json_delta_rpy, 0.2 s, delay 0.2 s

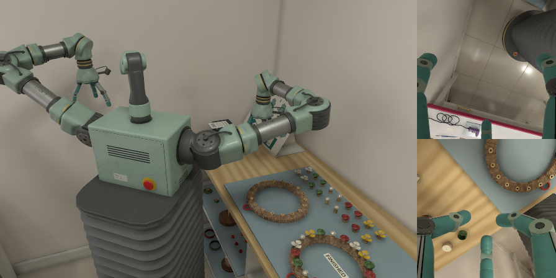R 439 -310 1066, 0 1 -100, -84 54 1, 38, tips 0 -33 144, 20 12 143, -21 12 143. L 264 400 1198, 0 0 -100, 0 -100 0, 142, tips 0 82 147, 71 -41 147, -71 -41 147. Base. Camera -695 -488 1657, 83 30 -48, 34 -94 -1

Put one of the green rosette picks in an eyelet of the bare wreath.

{"right": {"position": {"x": 7.5, "y": -44.1, "z": -4.8}, "rotation": {"roll": 0.4, "pitch": 0.3, "yaw": 6.4}, "grip": 0.40}}
